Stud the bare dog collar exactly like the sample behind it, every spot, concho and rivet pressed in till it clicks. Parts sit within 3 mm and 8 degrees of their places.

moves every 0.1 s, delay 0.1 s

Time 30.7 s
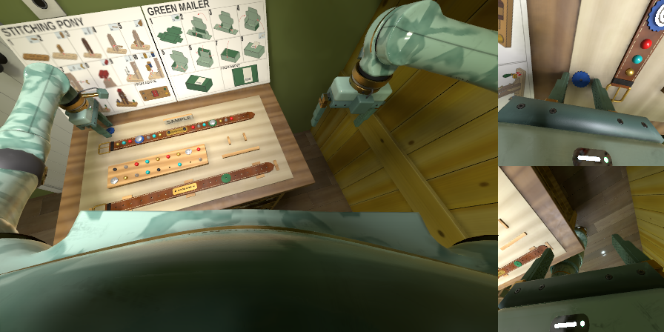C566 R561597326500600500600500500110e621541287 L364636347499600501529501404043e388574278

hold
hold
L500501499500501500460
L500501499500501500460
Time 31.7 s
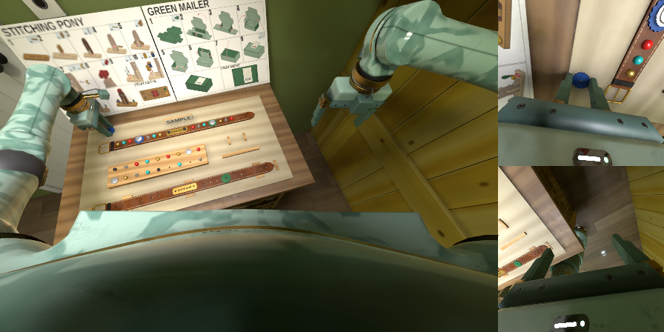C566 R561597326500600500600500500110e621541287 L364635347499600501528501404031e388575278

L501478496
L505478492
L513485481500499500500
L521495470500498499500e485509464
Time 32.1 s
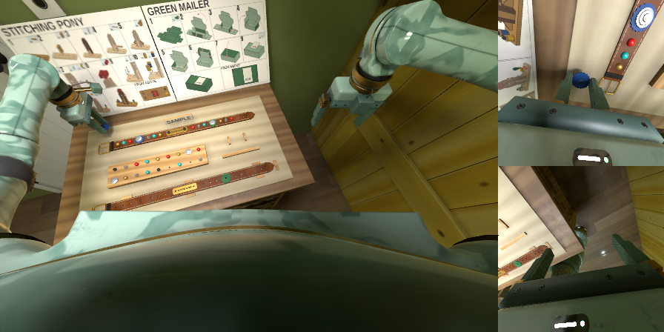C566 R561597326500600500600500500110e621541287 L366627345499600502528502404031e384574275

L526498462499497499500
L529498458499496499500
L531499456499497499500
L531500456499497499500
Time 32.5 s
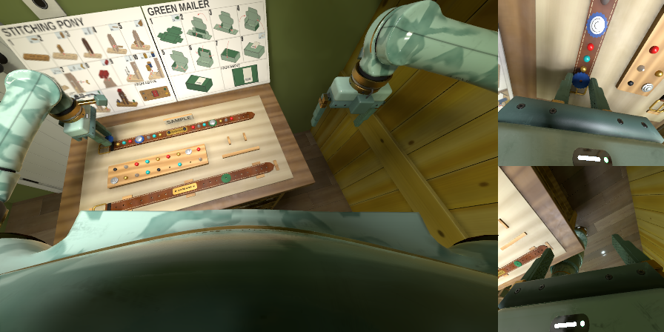C566 R561597326500600500600500500110e621541287 L379626327499600502533502406031e375574253

L530500457499497499500
L530501457499497499500e488485469
L530501457499496499500e490486471
L530501458499496499500e492486474
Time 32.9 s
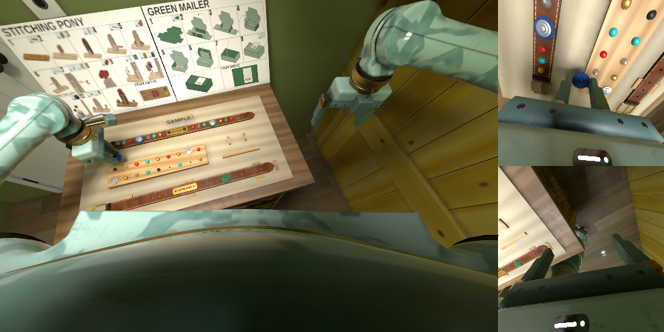C566 R561597326500600500600500500110e621541287 L392627309499600501537502407031e370568240

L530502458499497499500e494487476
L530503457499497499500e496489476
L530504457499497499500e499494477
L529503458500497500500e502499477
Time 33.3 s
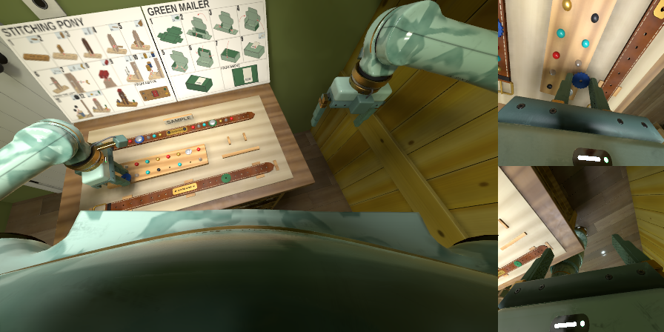C566 R561597326500600500600500500110e621541287 L403628293500600500541500409031e368564232

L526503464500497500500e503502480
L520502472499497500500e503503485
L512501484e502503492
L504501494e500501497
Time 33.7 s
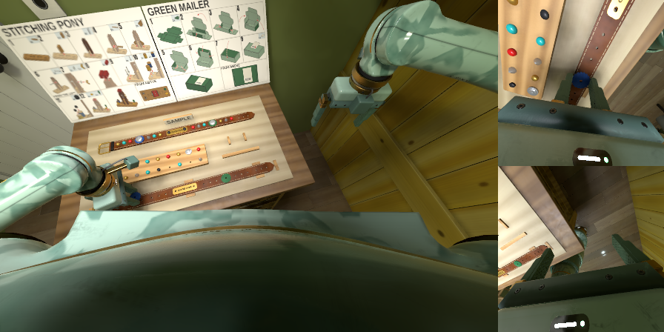C566 R561597326500600500600500500110e621541287 L413629280500600500544500410031e369565223

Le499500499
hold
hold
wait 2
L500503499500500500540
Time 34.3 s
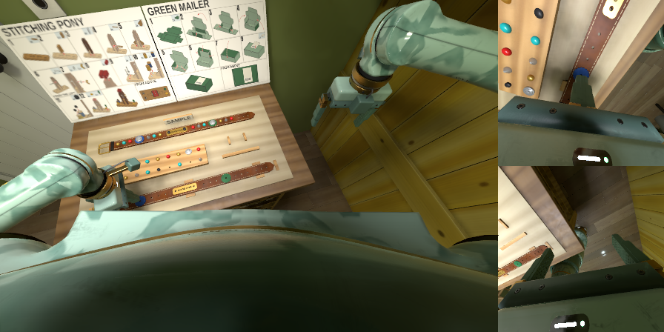C566 R561597326500600500600500500110e621541287 L414629279500600500544500410000e369565223

L500505499500500500540
L500504499500500500540
L500501499500500500514
hold
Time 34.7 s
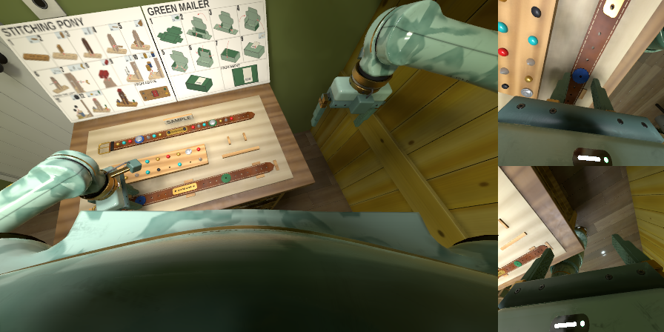C566 R561597326500600500600500500110e621541287 L414631279500600500544500410042e370566222

hold
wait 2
L500505501
L500510501501500500500
L501510501
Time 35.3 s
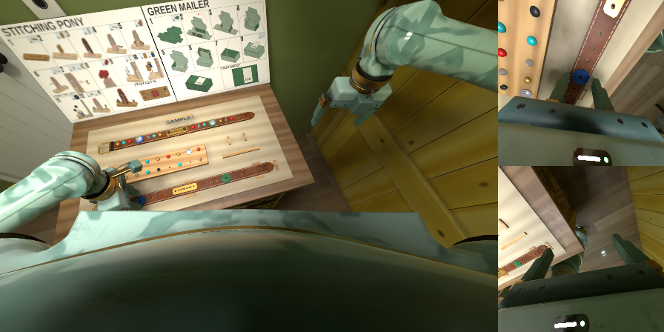C566 R561597326500600500600500500110e621541287 L414633279500600500544500410042e371567222

L501507500
hold
hold
hold
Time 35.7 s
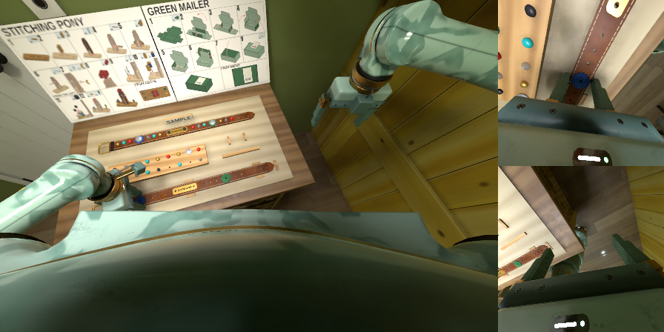C566 R561597326500600500600500500110e621541287 L414635279500600500544500410042e371569221

L500500500500500500460
L500500500500500500460
L500500500500500500467
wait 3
L500499500
L500498500
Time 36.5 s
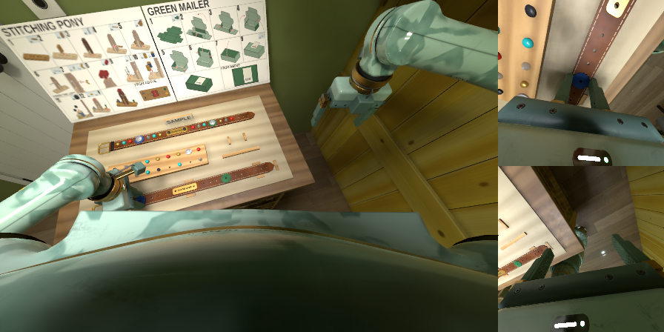C566 R561597326500600500600500500110e621541287 L414635279500600500544500410031e371569221

L501498500500502500500
L501499500500504500500
L501501500
L500502500
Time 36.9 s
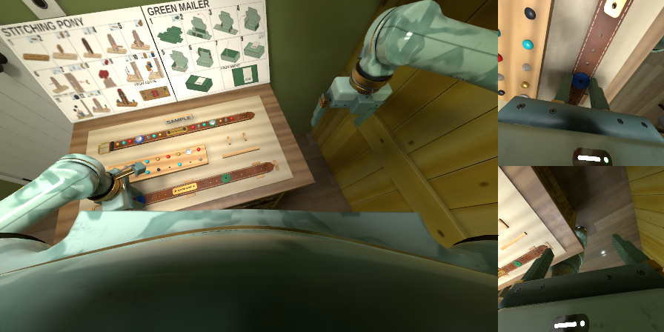C566 R561597326500600500600500500110e621541287 L414634279500600500541500409031e371568222

hold
L500500500
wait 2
L500500500500500500512
hold
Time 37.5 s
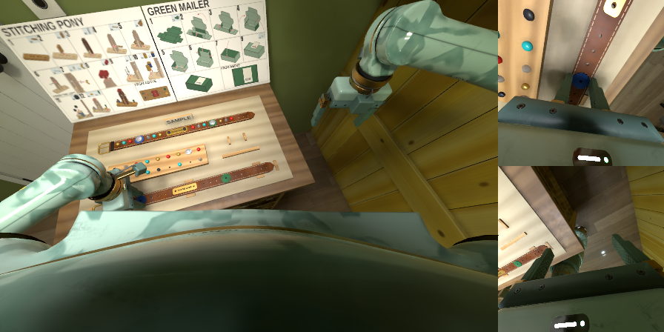C566 R561597326500600500600500500110e621541287 L414635279500600500541500409032e371569222

hold
hold
L500496499
L500490499e498495500
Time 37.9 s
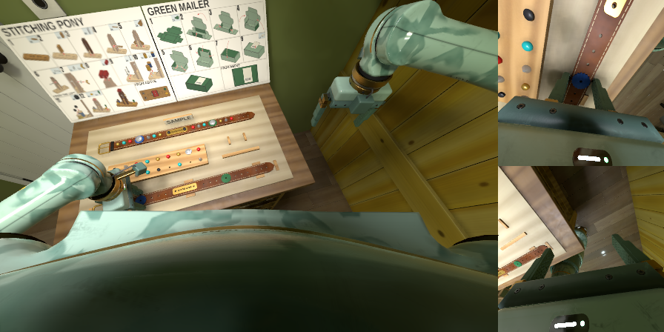C566 R561597326500600500600500500110e621541287 L414635279500600500541500409043e371569222

L497486504
L491485510
L482488520500502500479
L472492531500507500500
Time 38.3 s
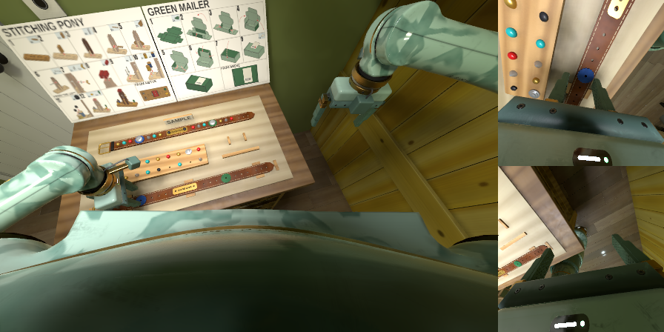C566 R561597326500600500600500500110e621541287 L410629284500600500540500408026e368564225

L468496536500509500500e496496518
L469500535500509500500e499502517
L478503524500507500500
L490501511
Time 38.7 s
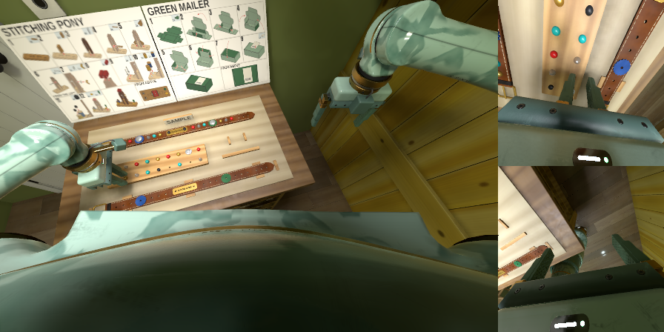C566 R561597326500600500600500500110e621541286 L398628297500600500529500404022e368563232

hold
hold
hold
L500506500
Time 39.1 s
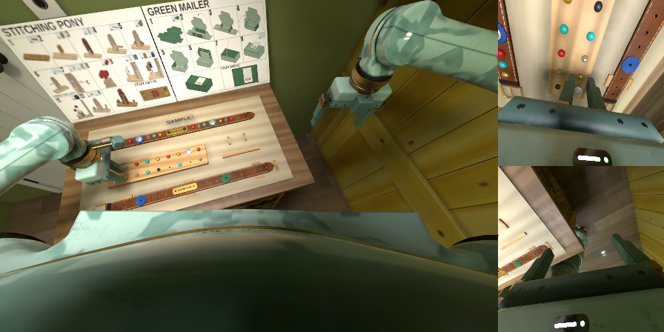C566 R561597326500600500600500500110e621541287 L397628298500600500528500404022e368563232

L500511500
L500510500
L500506500
hold
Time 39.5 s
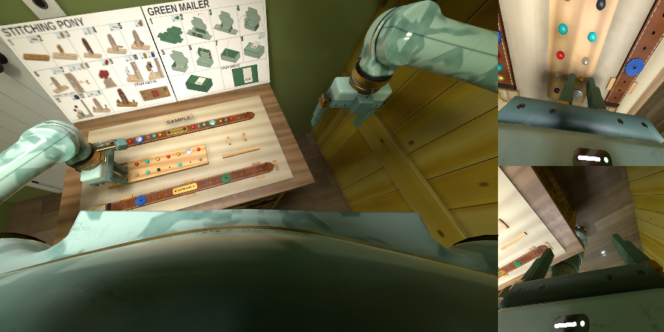C566 R561597326500600500600500500110e621541287 L397632298500600500528500404022e369566232

L500501500
hold
L500500500500500500478
hold
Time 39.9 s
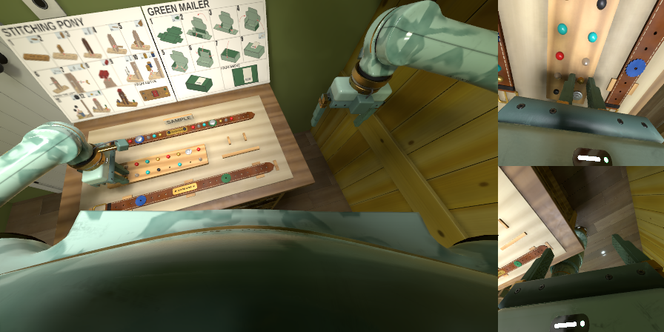C566 R561597326500600500600500500110e621541287 L397633298500600500528500404020e369567232

hold
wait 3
L500494499
L500489498
L499488492
